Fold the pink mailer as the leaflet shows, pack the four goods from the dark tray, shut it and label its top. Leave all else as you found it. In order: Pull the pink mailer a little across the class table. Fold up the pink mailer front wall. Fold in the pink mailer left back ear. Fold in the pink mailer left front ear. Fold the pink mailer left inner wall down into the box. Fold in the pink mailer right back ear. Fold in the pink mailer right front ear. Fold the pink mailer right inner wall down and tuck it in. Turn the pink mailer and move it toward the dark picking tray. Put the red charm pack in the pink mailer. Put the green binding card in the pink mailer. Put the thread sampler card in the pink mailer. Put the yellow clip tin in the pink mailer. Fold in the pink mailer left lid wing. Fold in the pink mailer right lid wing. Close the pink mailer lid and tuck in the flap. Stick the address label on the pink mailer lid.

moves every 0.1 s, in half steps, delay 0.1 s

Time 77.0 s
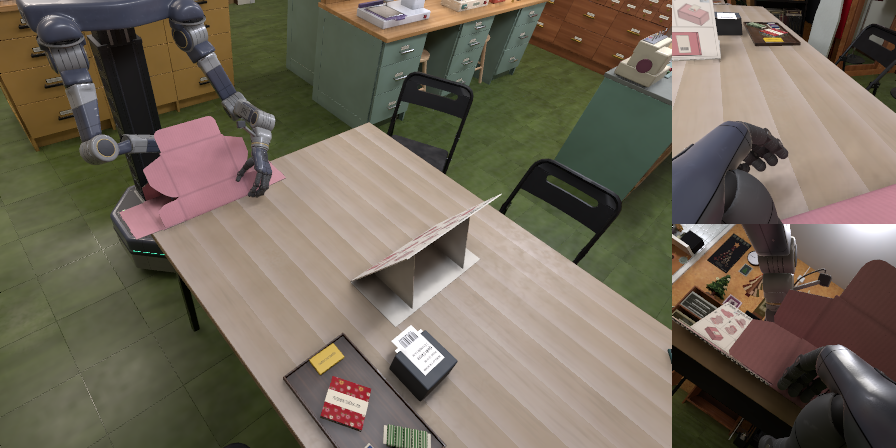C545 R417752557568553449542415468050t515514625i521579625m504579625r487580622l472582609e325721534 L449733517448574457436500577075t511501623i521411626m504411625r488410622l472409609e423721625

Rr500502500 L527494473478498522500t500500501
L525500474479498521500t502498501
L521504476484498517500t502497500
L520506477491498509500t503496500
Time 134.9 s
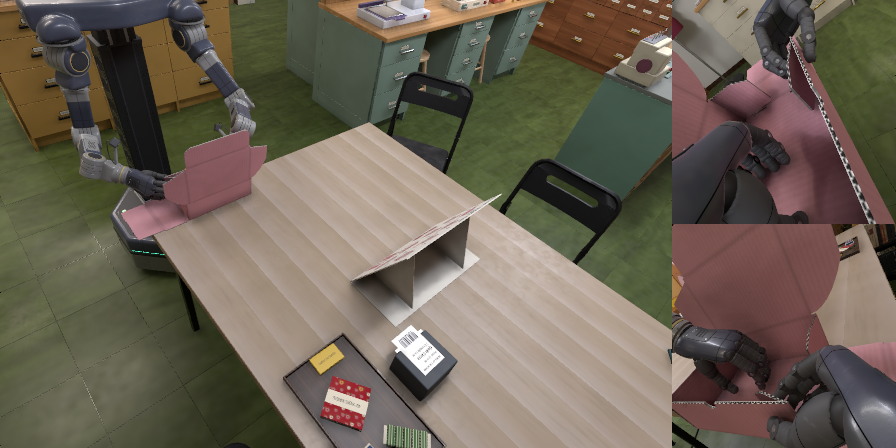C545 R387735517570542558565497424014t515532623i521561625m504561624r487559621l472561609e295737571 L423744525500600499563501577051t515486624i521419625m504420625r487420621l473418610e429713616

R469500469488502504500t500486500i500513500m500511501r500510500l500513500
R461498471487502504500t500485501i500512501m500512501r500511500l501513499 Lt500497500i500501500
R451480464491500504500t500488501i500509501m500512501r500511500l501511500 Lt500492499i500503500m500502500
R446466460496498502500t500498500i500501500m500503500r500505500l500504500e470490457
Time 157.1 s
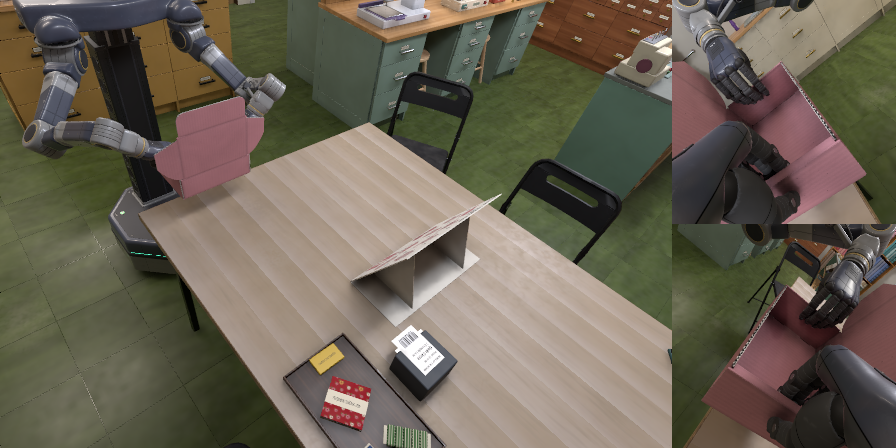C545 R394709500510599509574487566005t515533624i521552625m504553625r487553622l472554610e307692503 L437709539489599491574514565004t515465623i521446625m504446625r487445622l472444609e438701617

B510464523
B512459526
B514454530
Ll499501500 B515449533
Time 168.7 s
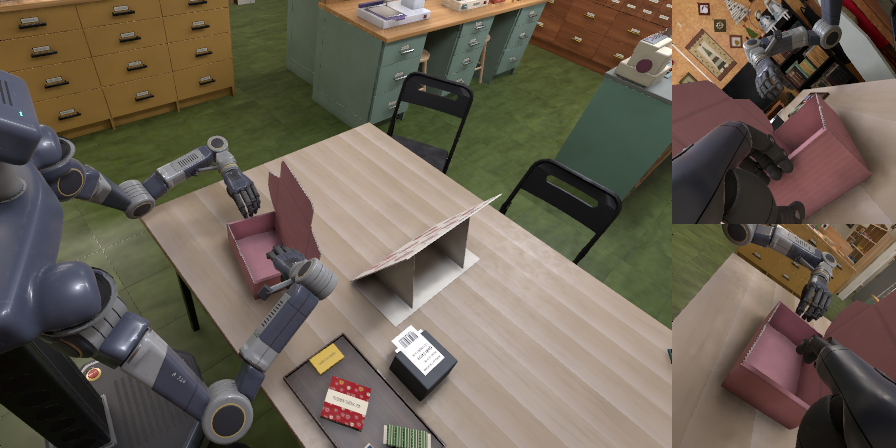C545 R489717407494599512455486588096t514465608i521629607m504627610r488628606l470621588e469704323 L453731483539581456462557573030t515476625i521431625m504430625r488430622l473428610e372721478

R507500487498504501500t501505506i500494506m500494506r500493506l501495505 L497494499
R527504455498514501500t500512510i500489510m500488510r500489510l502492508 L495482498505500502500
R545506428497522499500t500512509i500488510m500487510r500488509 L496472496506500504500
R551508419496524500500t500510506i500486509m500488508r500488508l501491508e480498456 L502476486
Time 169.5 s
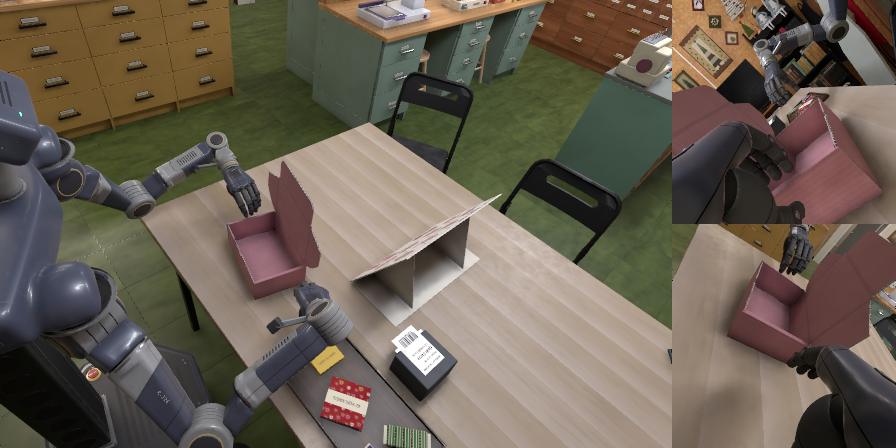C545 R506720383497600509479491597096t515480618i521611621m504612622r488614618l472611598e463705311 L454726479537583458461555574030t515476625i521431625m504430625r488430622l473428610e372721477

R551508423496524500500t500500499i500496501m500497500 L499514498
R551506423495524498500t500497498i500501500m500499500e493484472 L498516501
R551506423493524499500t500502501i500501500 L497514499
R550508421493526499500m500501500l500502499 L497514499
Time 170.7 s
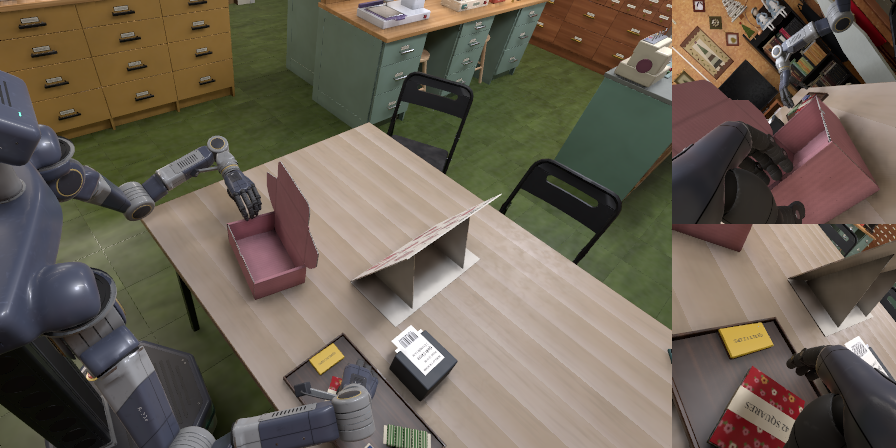C545 R531733344499600500529500596096t515483620i521611622m504611623r488612619l472609599e457703300 L455729479538582458462555574030t515476625i521430625m504431625r488430622l473428610e372721476

hold
Li500505499
hold
R497498504
hold
R499498503
hold
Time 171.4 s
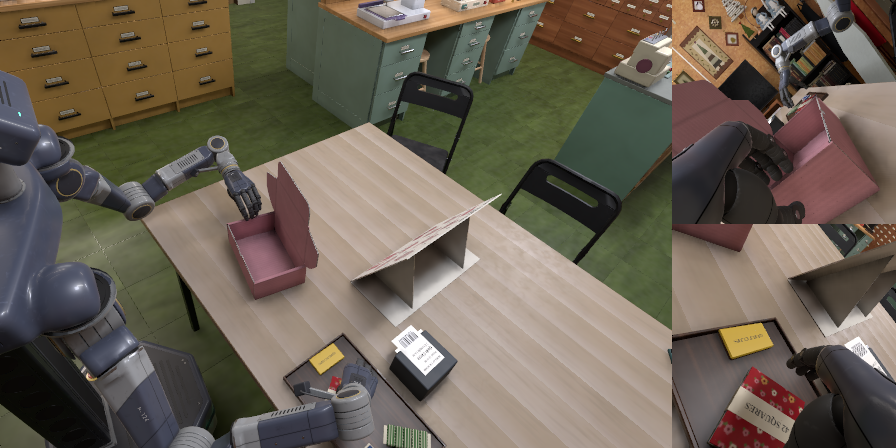C545 R531733344500600500529500596096t515483620i521611622m504611623r488612619l472609599e456703300 L455729479538583458462555574030t515476625i521431625m504431625r488430622l473428610e372721476

hold
R499520503 Li500504500
R502540504
R502542504
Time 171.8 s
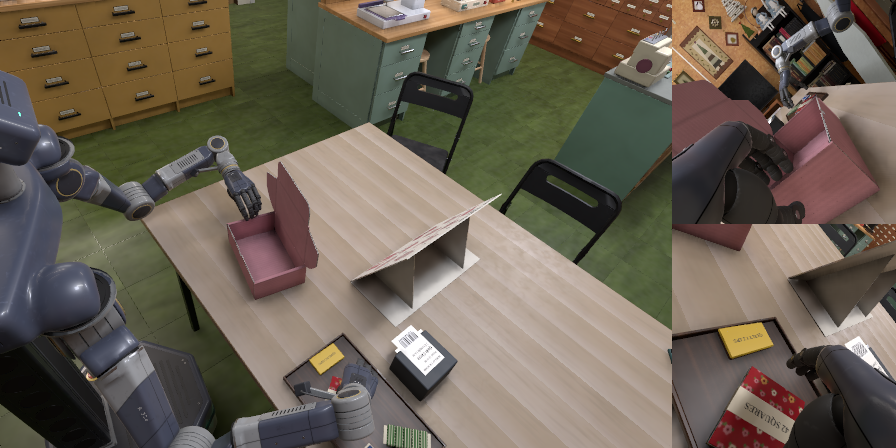C545 R532735344500600500529500596096t515483620i521611622m504611623r488612619l472609599e456704301 L455729479538583458462555574030t515476625i521431625m504431625r488430622l473428610e372721476

R498534501
R498526501
R497516499
R498508501
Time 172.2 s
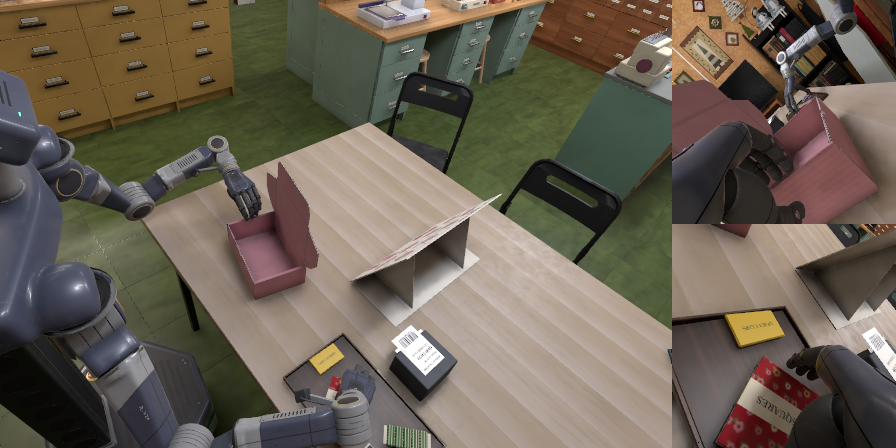C545 R532743345499600500529500596096t515483620i521611622m504611623r488612619l472609599e455707303 L455729479538583458462555574030t515476625i521431626m504431625r488430622l473428610e372721476

hold
R498498501 Li499504499
Rt500504502i500495503m500496502r500496502l500496503
Rt500512504i500487504m500488503r500488503l500490506 Lm501501499
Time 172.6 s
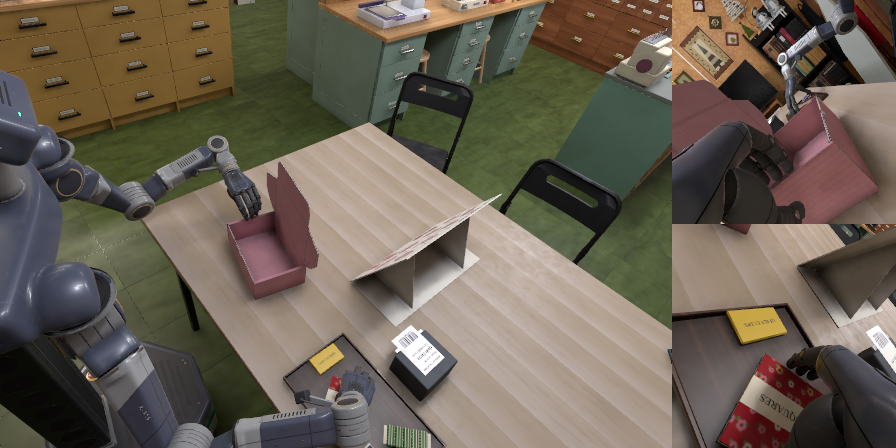C545 R532744344500600500529500596096t515483620i521611622m504611623r488612619l472609599e455707303 L455729479538583458462555574030t515476625i521431626m504431625r488430622l473428610e372721476

Ri500487503m500488502 Li500504499
Rt500510502i500496501m500489501r500490501l501493504
Rt500496498i500502500m500499500r500493500l500496502
Rt500502500i500495501r500499500l500497502 Lm499501500
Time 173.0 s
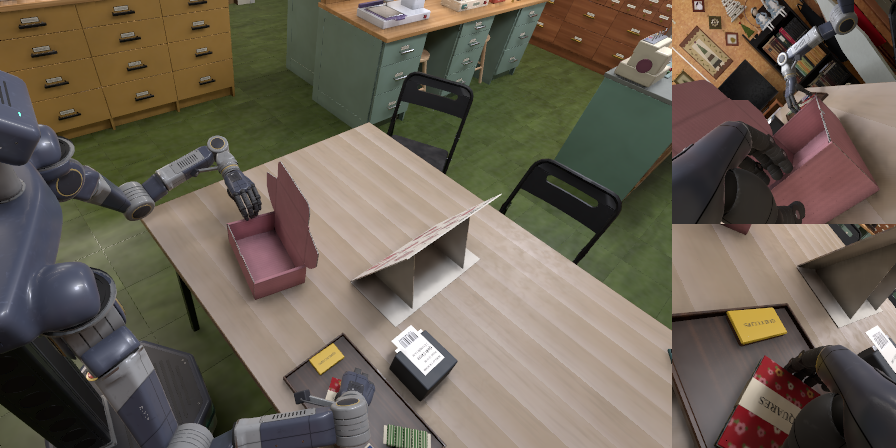C545 R532744344500600500529500596096t515490623i521602625m504601625r488600621l472599605e455707303 L455729479538583458462555574030t515476625i521431625m505431625r488430622l473428610e372721476

Rt499510502i500490502m500498501r500498501
Rt500516504i500488502m500496501r500496501 Li501504499
Rm500495501r500496501
Rt500515503i500488501m500489499r500497500l500498501
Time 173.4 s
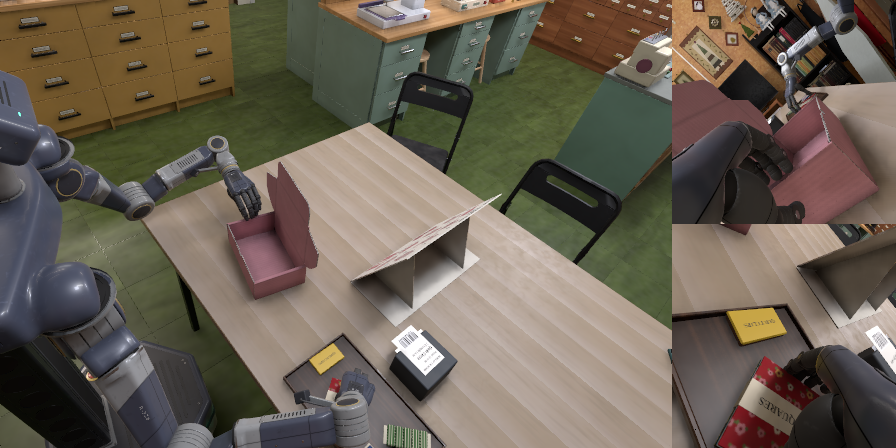C545 R532744345500600500529500596095t515490623i521599625m504600626r487599622l472597606e455707303 L455729479538583458462555574030t515476625i521431625m504431625r488430622l473428610e372721476

Rt500519504i500485500l500494502 Li500504500
Rm500492500r500497500
Rt500520504m500495500r500497500
R498498501
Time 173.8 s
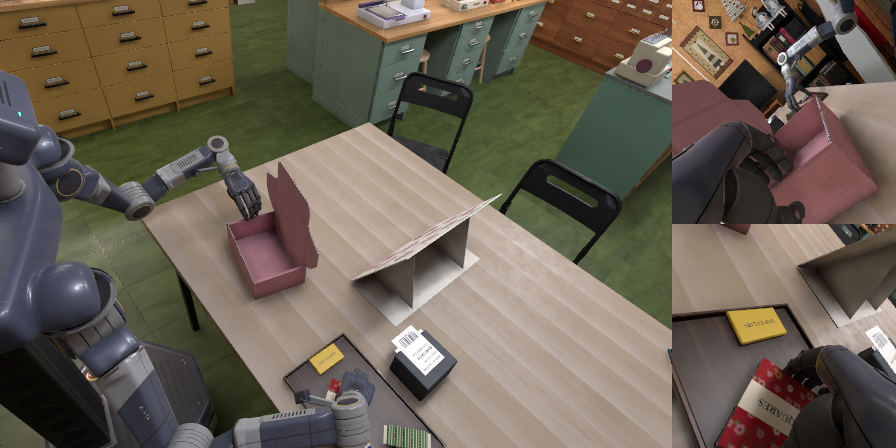C545 R532744345500600500529500596091t515490623i521595625m504596625r488597622l472591608e455707303 L455729479538583458462555574030t515476625i521430625m504430625r488430622l473428610e372721476

R498488501 Lm500502500
R498472501
R496444504r500497500
R490422512500498500500e513472487
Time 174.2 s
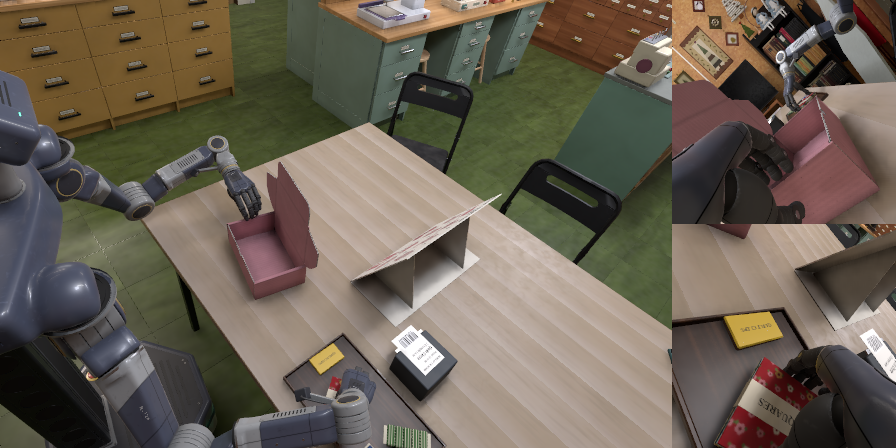C545 R532740345499600500529500596091t515490624i521595625m504596625r487597621l472590608e455706303 L455729479538583458462555574030t515476625i521431625m504431625r488430622l473428610e372721476

R476430537500488500500e514476493
R458452564500480500500e512492505
R448468580500476500500e509502513
R444476584500474500500e512504519
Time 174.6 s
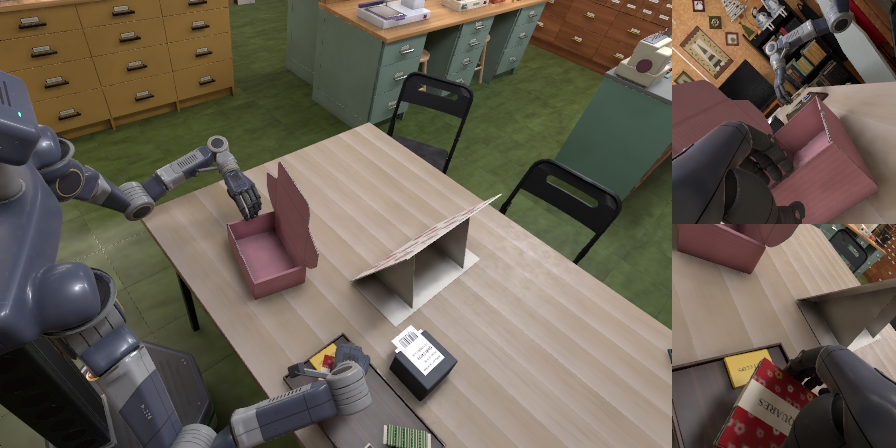C545 R526727355500600500519500598091t515490624i521595625m504596625r487596621l472590608e458703301 L455729479538583458462555574030t515476625i521431625m504431625r488430622l473428610e372721476

R441480588500474500500t501518504r500496501e516504523
R441482588500474500500e518504527 Li499504500
R443482587501474502500e521500529
R443482587501474502500t499519504r500498500e525496532 Li499504499m500501499
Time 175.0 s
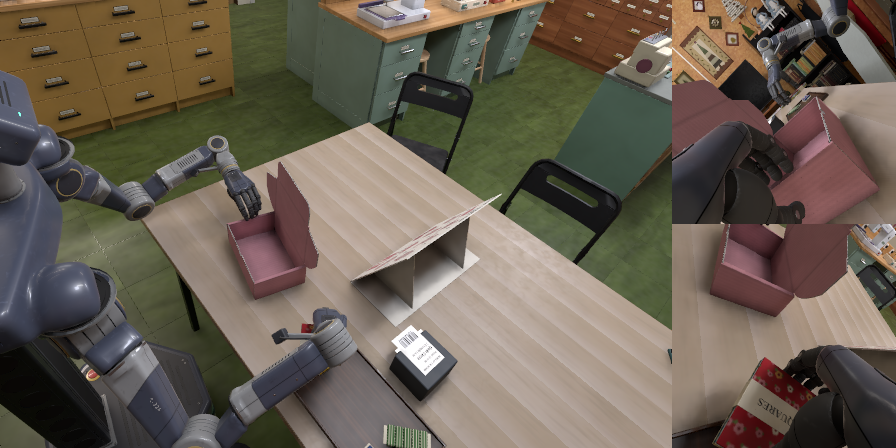C545 R513722374500600500498500600091t516490624i521595625m504596625r487596622l472590608e461703306 L455729479538583458462555574030t515476625i521431626m504431626r488430622l473428610e372721476

R443484587500476500500e525496537
R441486588500476500500e525496541 L497506499503500501500
R440492586502476499500e524496544 Li500504499
R440496586502476499500e523498546 L498506501
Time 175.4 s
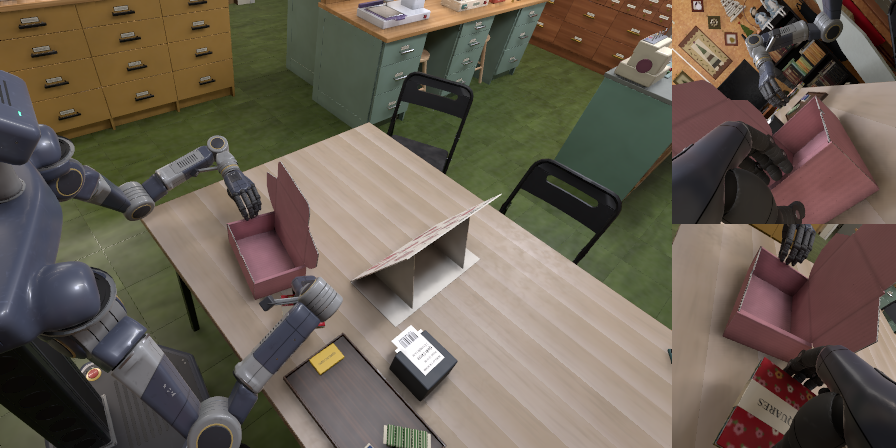C545 R500719393500600499479501598091t516490624i521595625m504596625r487596622l472590608e467702314 L455729479538583458462555574030t515476625i520431625m504431625r488430622l473428610e372721476

R438498587501478502500e523496551
R438498587501478502500e523494555 Li501504500m501501500
R443498587500480500500t499518504m500495501e523492560
R446500588500484500500e522490565
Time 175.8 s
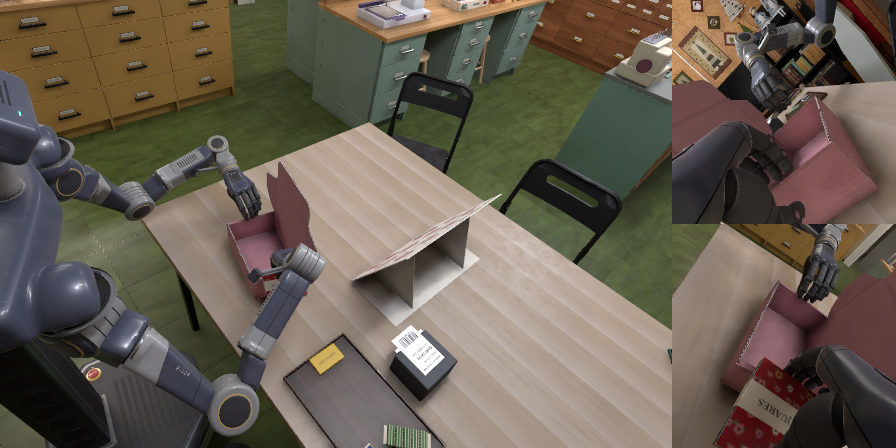C545 R487719413500600500462500593091t516490624i521595625m504596625r487596622l472590608e472701325 L455729479538583458462555574031t515476625i521430625m504430625r488430622l473428610e372721476

R452500591502490499500e517488570
R455498594502494499500e513486572 Li500505499
R457500593e511484575
R460506589502498499500e505488572 Lm499502500
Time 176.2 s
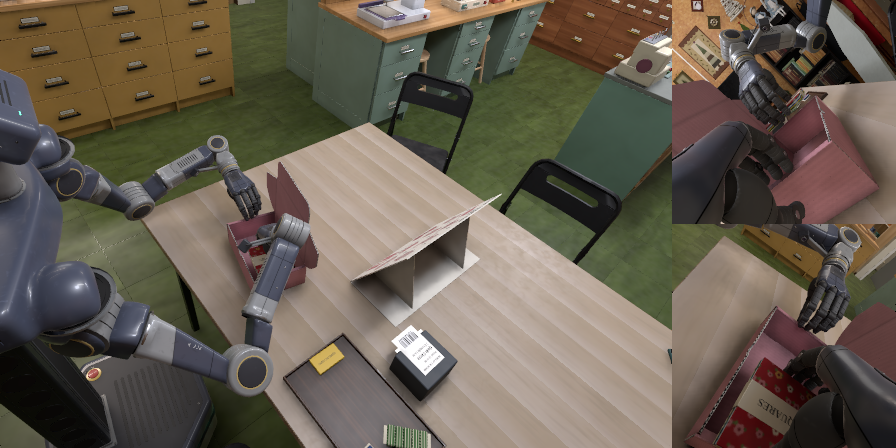C545 R476719434500600499456500590091t516489623i521595625m504596626r487596622l472590608e476698341 L455729479538583458462555574031t515476625i521430626m505430625r488430622l473428610e372721476

R469526572502498499500e496500555
R479548548
R492576524 Li500505499m500502499
R499588507
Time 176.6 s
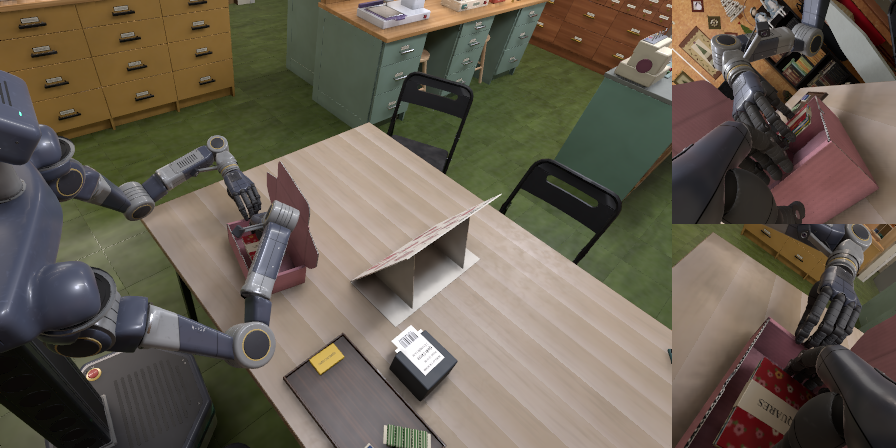C545 R471727448500600499455500589091t516489623i521595625m504596626r487596622l472590608e476698353 L455729479538583458462555574031t515476625i521430625m504430626r488430622l473428610e372721476

R502572499
R502544499t499517504i499488502r501498500 Lm500502499
R500526500
R497518499
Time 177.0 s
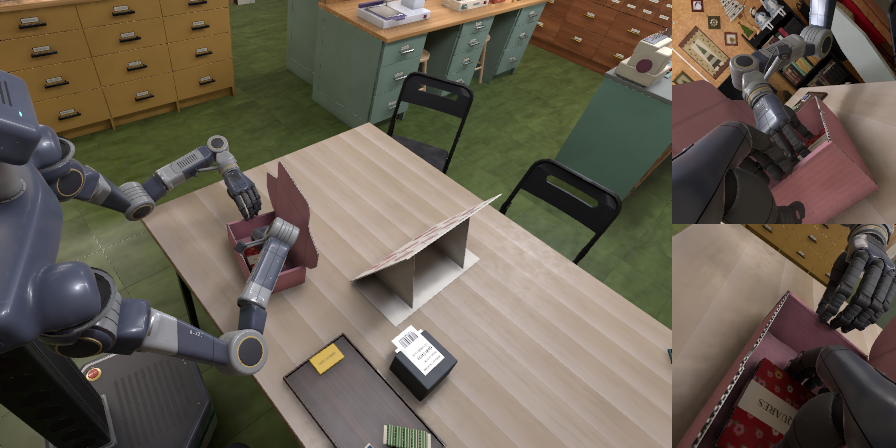C545 R471741448500600500455500589091t515489623i521595625m504596626r488596622l472590608e471705353 L455729479538583458462555574030t515476625i521431625m504430625r488430622l473428610e372721476

R499510498
R499506498
Lm500503499
R499500498500498500500
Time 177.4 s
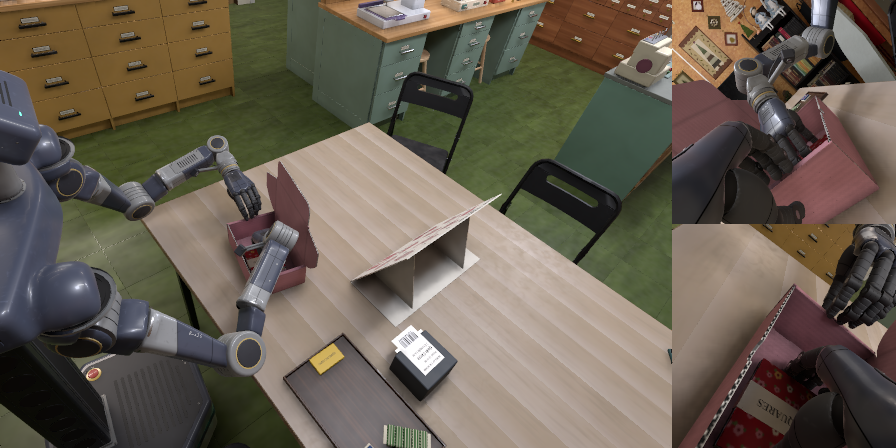C545 R471744448500600500455500589091t515489623i521595626m504596626r488596621l472590608e470707353 L455729479538583458462555574030t515476625i521431625m504430625r488430622l473428610e372721476

hold
hold
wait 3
R499500498
Re504494498 Li499505500
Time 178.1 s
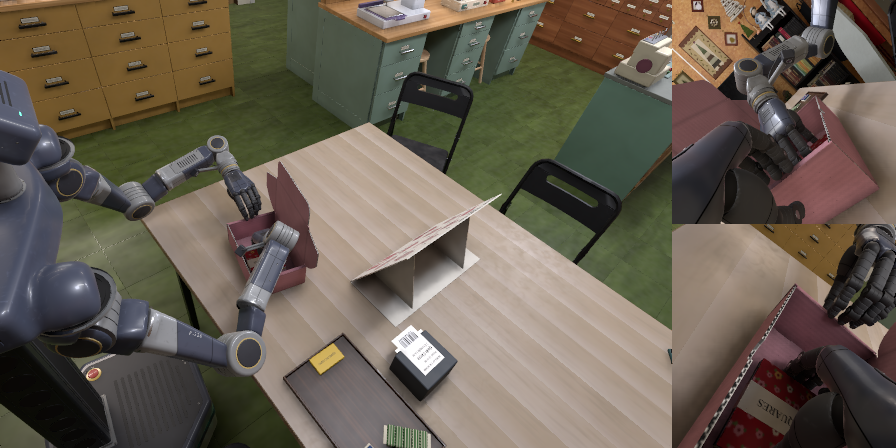C545 R471744448500600500454500589091t515489623i521595626m504596626r488596621l472590608e470707353 L455729479538583458462555574030t515476625i521431625m504430625r488430622l473428610e372721476

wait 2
Rt501517504r500497500 Li500505499m500503500
R499500498
R499504498 L499506498501500502500
Rt500508502i500494500m500498500r500499500
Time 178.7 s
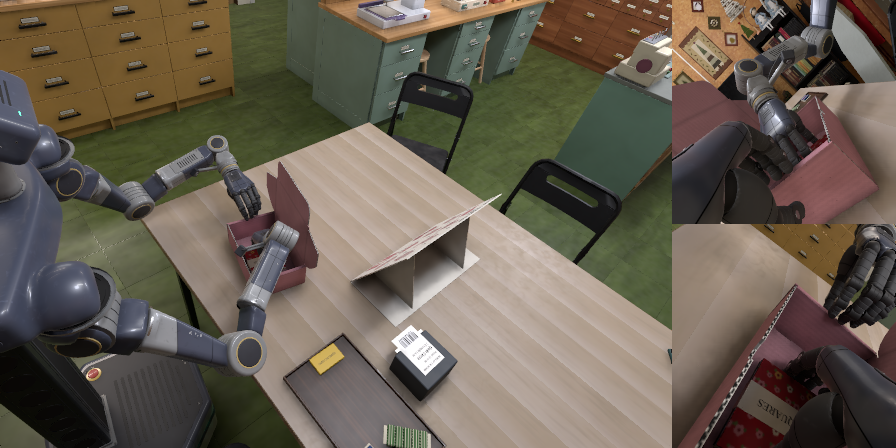C545 R471744448500600500454500589091t515489623i521595626m504596626r488596621l472590608e471706352 L454729479538583458462555574030t515476625i520431626m504431626r488430622l473428610e372721476

Rt499500500i500501500m500501500r500501500 Li500505499
Rt500499500i500502500m500502500r500502500l500502500
Rt500498499i500503500m500503500r500503500l501500500 Lm500502499
Rt500498499i500502501m500504500r500504500l500502499 Li501504499
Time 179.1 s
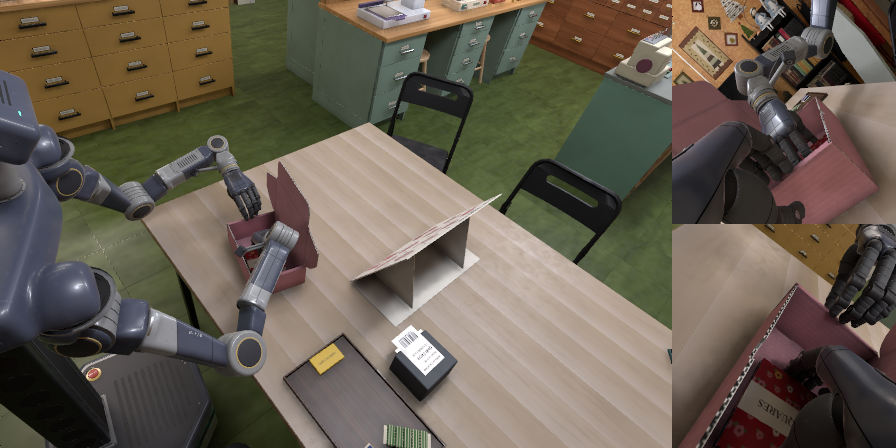C545 R471744448500600500454500589095t515487623i521597625m504597626r488597621l472591608e471706352 L455729479538583458462555574030t515476625i520431625m504431626r488430622l473428610e372721476

Rt500495497i500509498m500511499r500512499l500509496
Rt500494496i500509497m500513498l499515493
Rt500498498m500512497r500507499l500510495 Li500504499
Rt500503502m500504499l500506496
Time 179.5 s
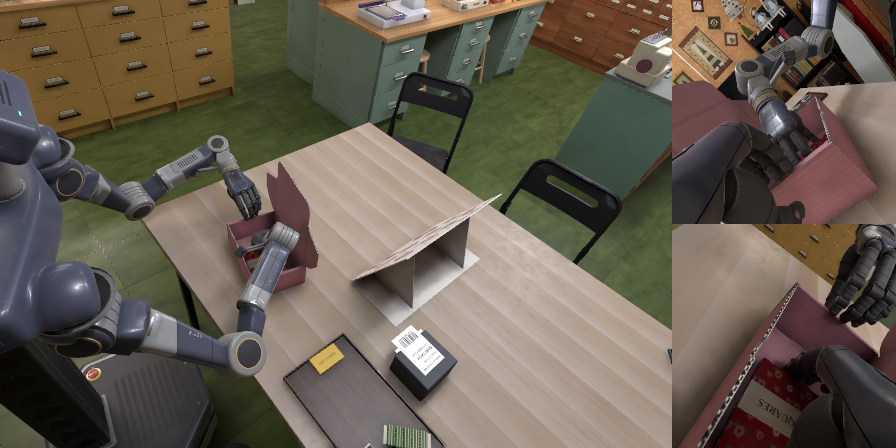C545 R471745448500600500454500589096t515482620i521605624m504607625r487608621l472600605e471706352 L455729479538583458462555574030t515476625i521431625m504431625r488430622l473428610e372721476

Rt501504503m500499500l500503498
Rt500503502 Li500504499
Lm500501499
R499490498m500499500
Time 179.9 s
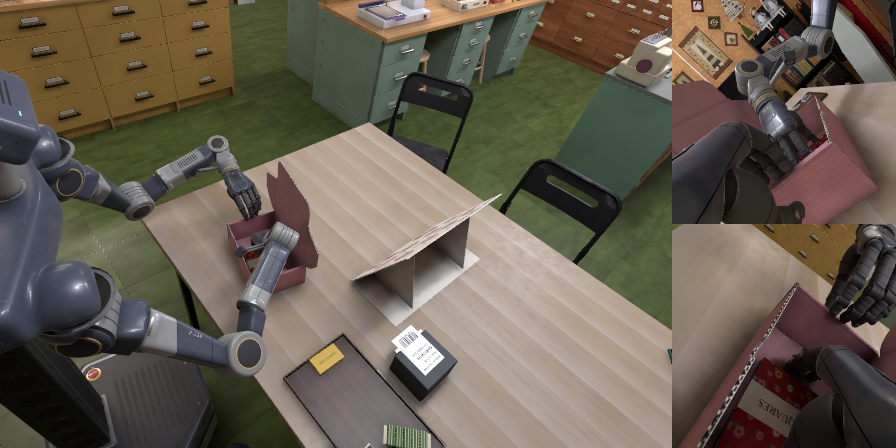C545 R471745448500600500454500589096t516484622i521608623m504610624r487609620l472607601e471706352 L455729479538583458462555574030t515476625i521431625m504431625r488430622l473428610e372721476

R499474498
R497452499 Li500504500
R494430496
R494418487 Li500504500
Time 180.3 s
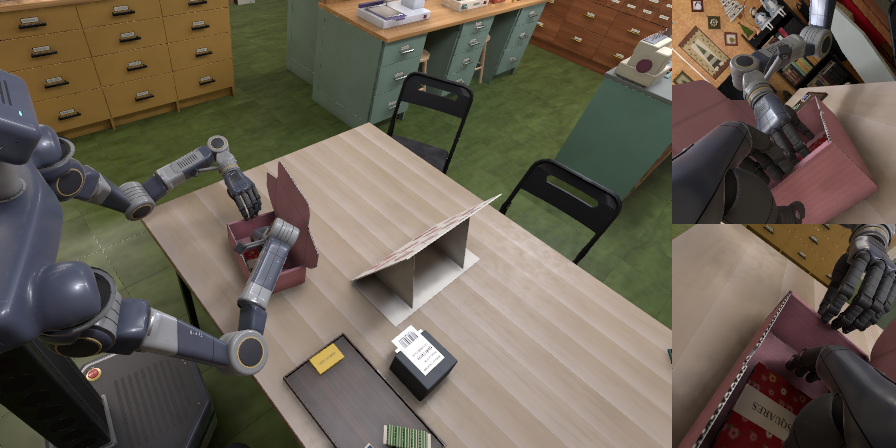C545 R471739448500600500454500589096t515485622i521608623m504609624r487609620l472607600e472704353 L455729479538583458462555574030t515476625i521431625m504431625r488430622l473428610e372721476

R498416474e521466489 Lm500502500
R512436452499504498500t500509503i500494503m500492502r500491501l500493504e517476467
R532470426502508495500t500513503i500491503m500488502r500488501l500491505e505500439
R544492409503510492500t500512502i500490502r500489501e494516420 L499506498
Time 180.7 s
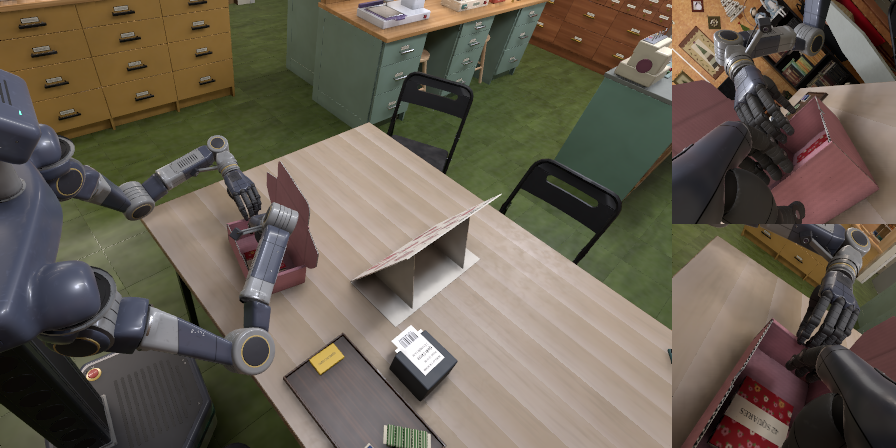C545 R471722442501600500455500589096t515486622i521607623m504608624r488607621l472606601e476698349 L455729479538583458462555574030t515476625i521431625m504430625r488430622l473428610e372721476

R546498405500510491500i500490500m500488500r500487500l500496502e485518420
R548496409500510491500t499509500i500489500m500488500r500487500e481514427
R553498413502510490500t499511500i500488500m500488500l500503498e479510432
R560498419502510490500t500503500i500498500m500501500r500498500l500508496e480506438
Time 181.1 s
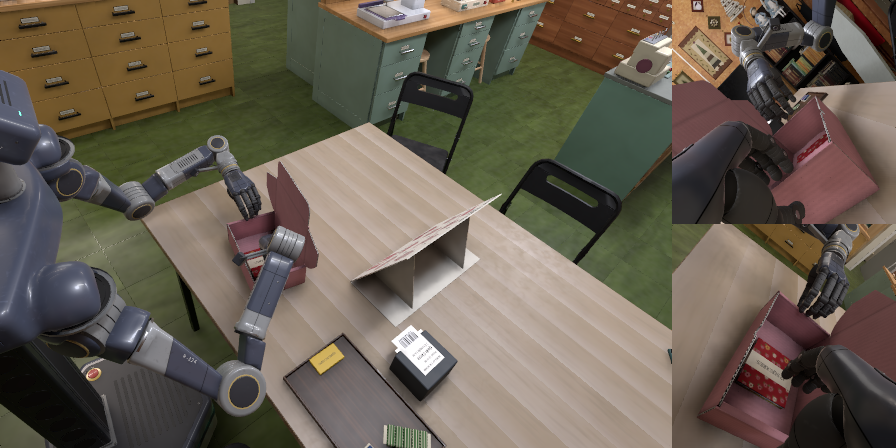C545 R482721422508600502463501593078t515500625i521593625m504592625r488590621l472598606e473702331 L455729479538583458462555574030t515476625i521431625m504431625r488430622l473428610e372721476

R568500426500512491500t501508500i500496500m500499500r500498500
R572500430500512491500t500502500i500497500m500498500l500500501
R576500433502510490500i500496500m500495500l500492505
R575500431502510490500t500501500i500498500m500499500l500487506
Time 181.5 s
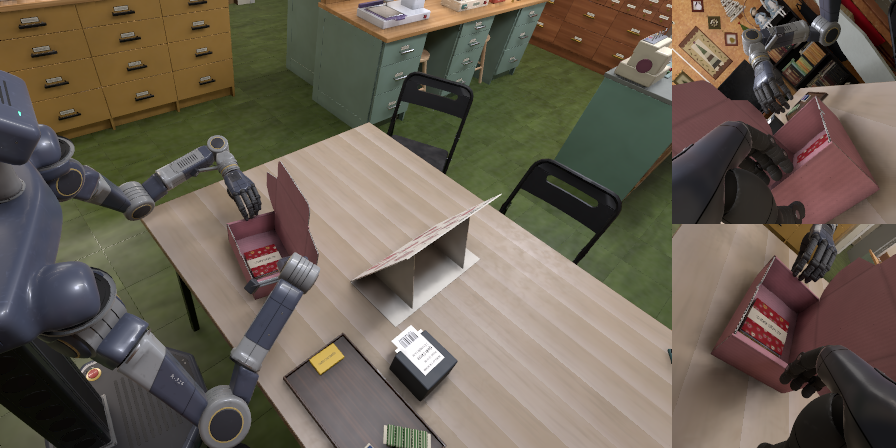C545 R497721405515599502471502596063t515509625i521586625m504588626r488585621l472605602e468703319 L455729479538583458462555574030t515476625i521431625m504431625r488430622l473428610e372721476

R571500428502512490500t500509499i500495500m500498499l501485505e489492465
R570500425502512490500t500500499i500499500m500499500l500499500e489490465
R566502422502510490500t500505500i500497500m500497500l500499500e487494470
R566502422501510488500t500496500i500503500m500500501l500497500e487496473
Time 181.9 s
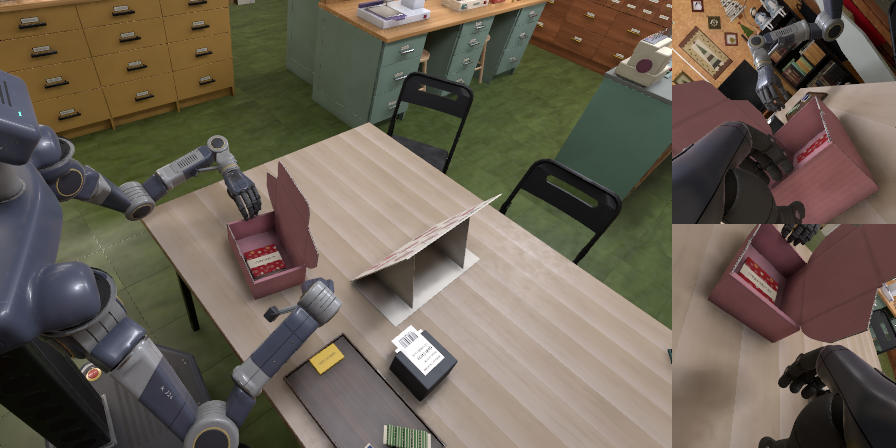C545 R514721389522597502479502598054t515514624i521582625m504584625r488585621l473587610e465702311 L455729479538583458462555574030t515476625i521431625m504431625r488430622l473428610e372721476

R565502420501512488500t500497500l500497500e488494477 Lm500501500
R563502421502512490500m500501500l500497500e490494480
R563502421502512490500l498505498e494492483
R563502421502512490500e499488485
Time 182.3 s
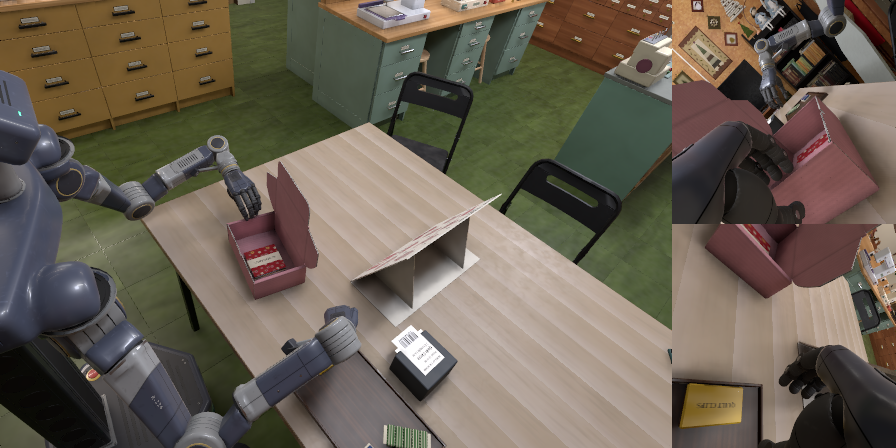C545 R529722371530595502488502599059t515510624i521584625m504584626r488585621l474581611e462701306 L455729479538583458462555574030t515476625i521431625m504431625r488430622l473428610e372721476

R564502419502512490500l498506498
R563502421501510488500 Li500503499
R563500421501510488500
R563502421502512490500
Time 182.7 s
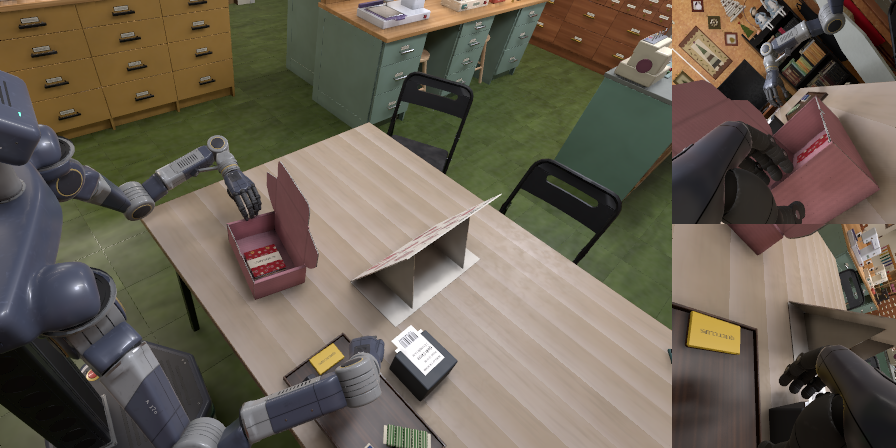C545 R544722353537593500497501600060t515509624i521584625m504584626r488585621l473583611e462699303 L455729479538583458462555574030t515476625i521431625m504431625r488430622l473428610e372721476

R563502421502512490500e516472496
R555502432500510491500
R543504447500508491500 Li499503500
R535506458501506493500 Lm500500499
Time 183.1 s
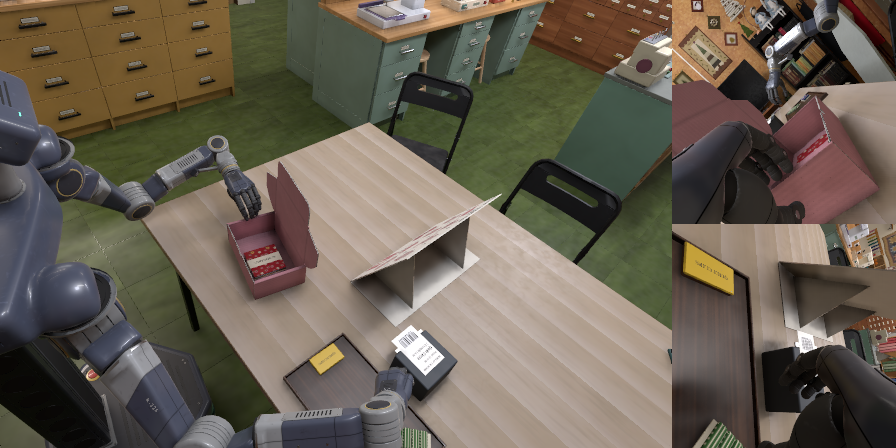C545 R559723335543590498505499600060t515509624i521584625m504584625r488585621l473583611e465694303 L455729479538583458462555574030t515476625i521431625m504431625r488430622l473428610e372721476

R533506459500506496500
R528518466499506494500 Li500503500
R518544478500508491500
R509546487501510493500 Lm500500501
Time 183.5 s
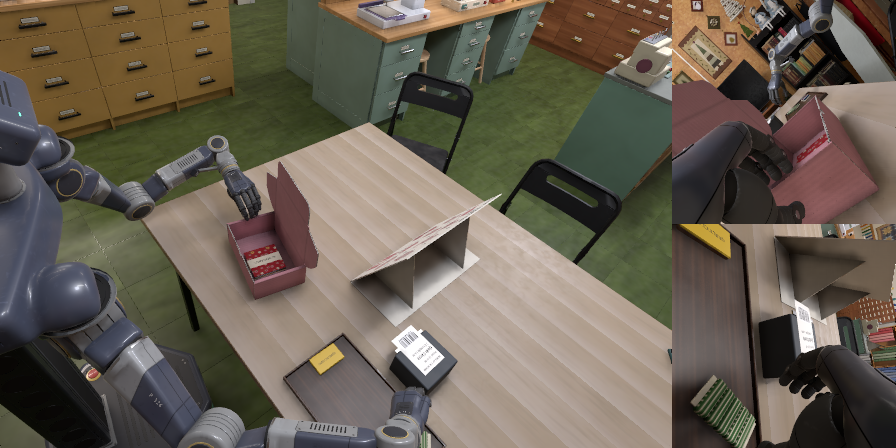C545 R566726326547588497509498600060t515509624i521584625m504584625r488585621l473583611e468690305 L455729479537583458462555574030t515476625i520431625m504431625r488430622l473428610e372721476

R502522495
R497502499 Li501503500
hold
Li501504499
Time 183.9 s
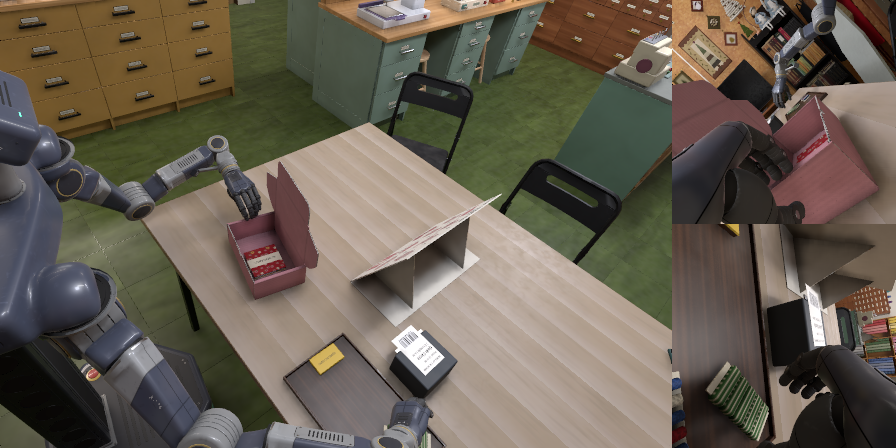C545 R568732324549587495514497599060t515509624i521584625m504584625r488585621l473583611e467694305 L455729479537583458462555574030t515476625i521430626m504430625r488430622l473428610e372721477

hold
hold
R497496504
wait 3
R498522501499498498500 Li499503500
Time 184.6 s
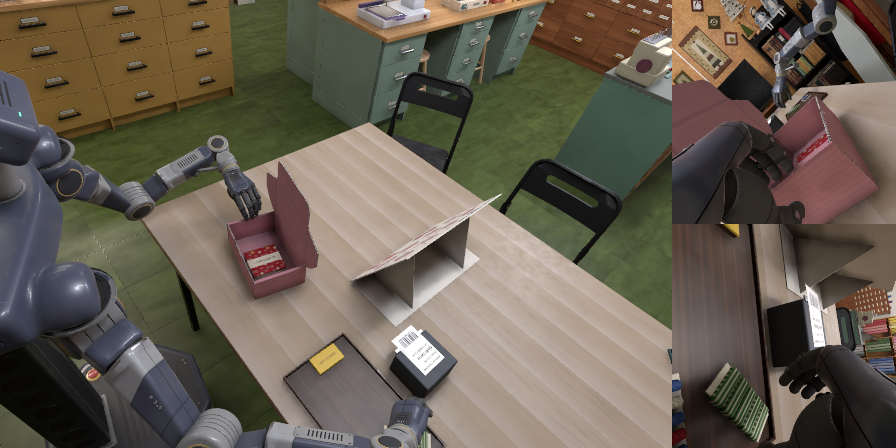C545 R568732325549587495514498599060t515509624i521584625m504584625r488585621l473583611e467694305 L455729479538583458462555574030t515476625i521431625m504431625r488430622l473428610e372721477

R498544501499496498500
R498544501
R498534501
R496524502
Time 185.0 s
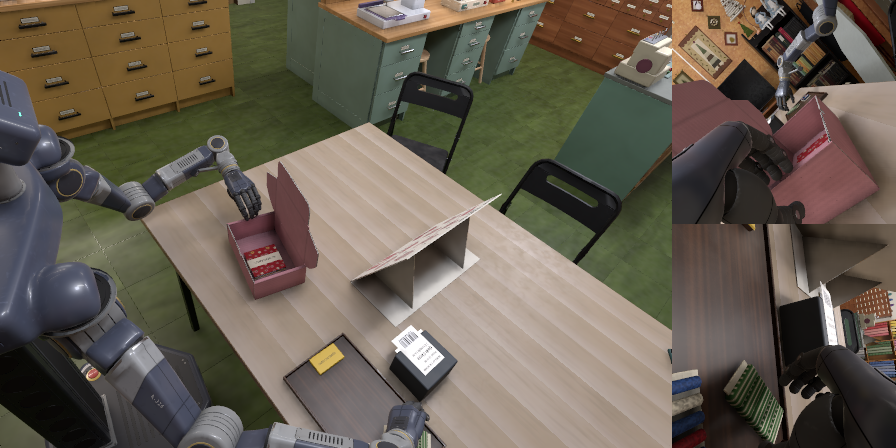C545 R568739324550587496512498599060t515509624i521584625m504584625r488585621l473583611e467696307 L455729479538583458462555574030t515476625i521430626m504431625r488430622l473428610e372721477

R498514501 Lm500500499
R498506501
hold
R497498499 Li501504499
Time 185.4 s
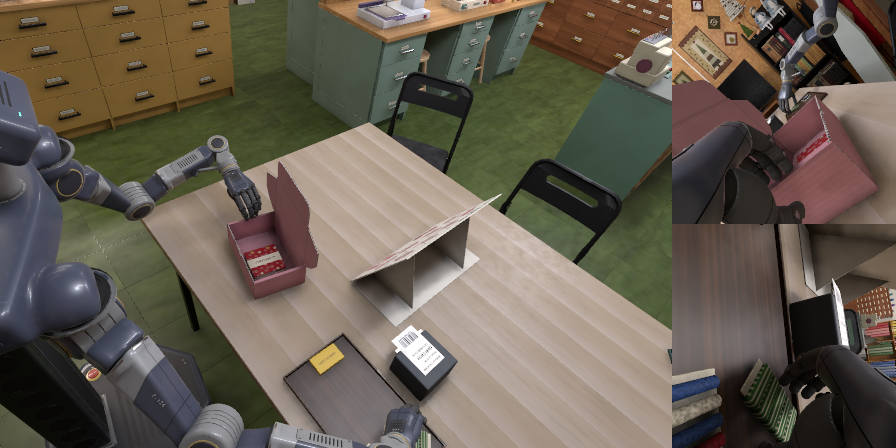C545 R568743325550586496512498599060t515509624i521584625m504584625r488585621l473583611e467697308 L455729479537583458462555574030t515476625i521430626m504430625r488430622l473428610e372721477

Rt500505500i500496500m500496500r500496500 Lm500500501
Rt500513500i500488500m500488500r500488500l499496498
Ri500488500m500488500r500488500
Rt500511500i500488500m500487500r500488500l499496498
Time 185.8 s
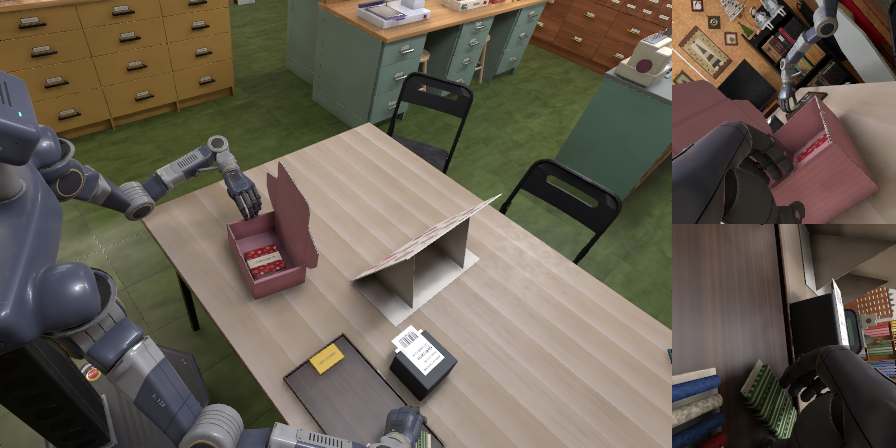C545 R568743324550586496512498599046t515517624i521578626m504577626r488577622l473581611e467697308 L455729479538583458462555574030t515476625i521431625m504430625r488430622l473428610e372721477

Rt500497500i501500500m500488500r500488500l499492499
Rt501505499i500497499m500500499r500497500
Rt501514497i500495498m500501498l500494500 Lm500501500
Rt501517497i500493498m501500497
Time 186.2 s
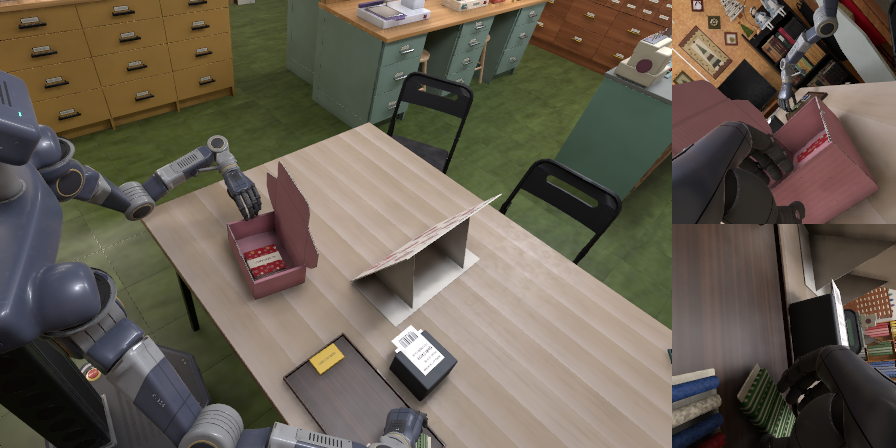C545 R568743324550586496512498599042t515516624i521575625m504571626r488567622l472572609e467697308 L455729479538583458462555574030t515476625i521431625m504430626r488430622l473428610e372721477

Ri500492499m501496499
Rt501514498i500489499m501495499 Li499503500
hold
Rt501516497i499488498m500494499r500498500l500498500 Lm500501499
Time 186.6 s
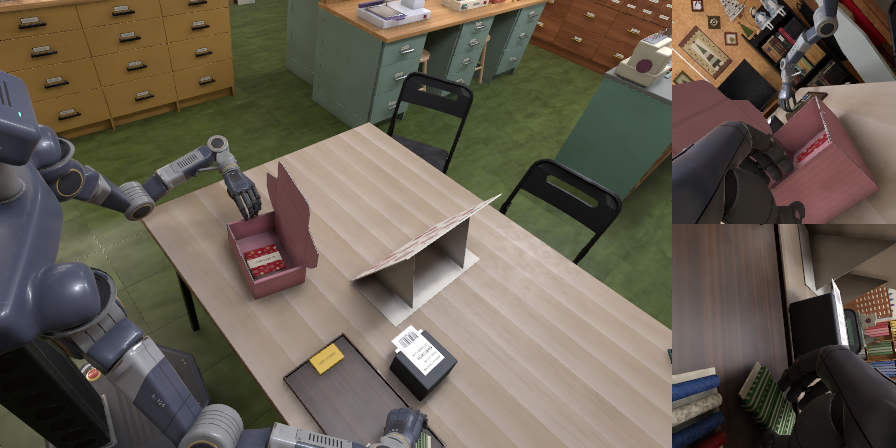C545 R568743324550586496512498599040t515519624i522575626m504572625r488569621l472571609e467697308 L455729479538583458462555574030t515476625i521431625m504430626r488430622l473428610e372721477

hold
R498498501
R498488501
R498472501e502486490
R496444504e500482482 Li501504500
R489422510
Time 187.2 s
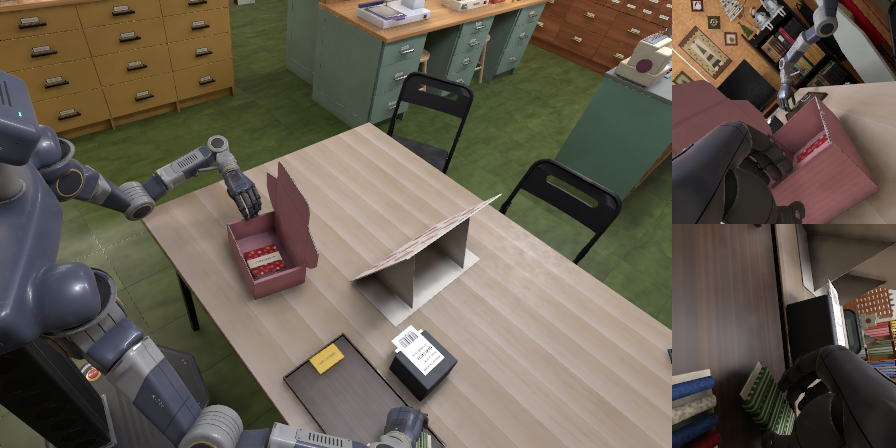C545 R568741325550587496512498599039t515519624i521575625m504572625r488567621l472570609e467696307 L455729479537583458462555574030t515476625i520431625m504431625r488430622l473428610e372721476

R469434531500504500500
R446456554501508502500 Lm501500501
R431476568503510501500 Lm500500501
R427484573502510499500e451546487 Li500503499
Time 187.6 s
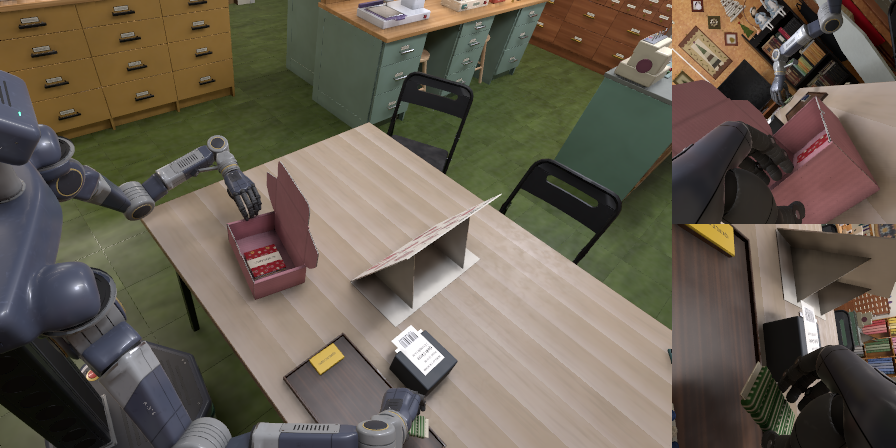C545 R561728331549587494515498599039t515519624i521575625m504572625r488567621l472570609e461699302 L455729479538583458462555574030t515476625i521431626m504431625r488430622l473428610e372721477

R426488575500510500500
R426488575500508500500
R424490576500508500500t503516497m500495499
R426490575500510500500 Lm500500499
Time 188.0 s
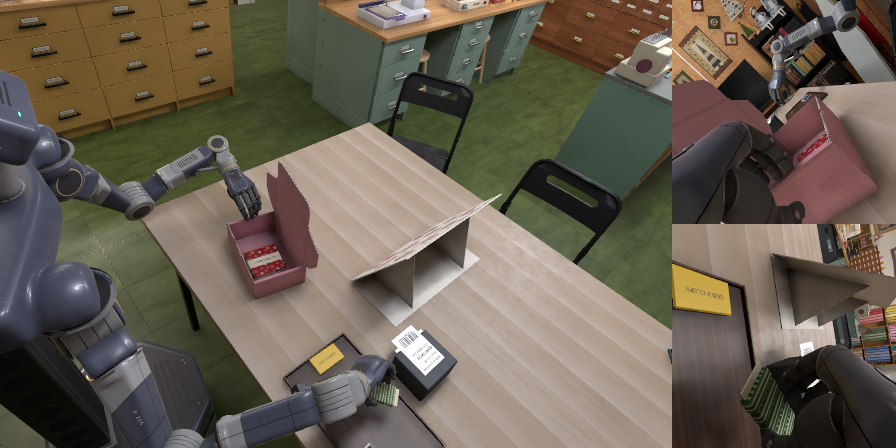C545 R545725347549586491523497597039t515519624i521575625m504572625r488567621l472570609e451709301 L455729479538583458462555574030t515476625i521431625m504431626r488430622l473428610e372721477

R426488575501510502500e481524512
R428488574501510502500e489518514
R437490576500510500500e502516521
R450490579500510500500
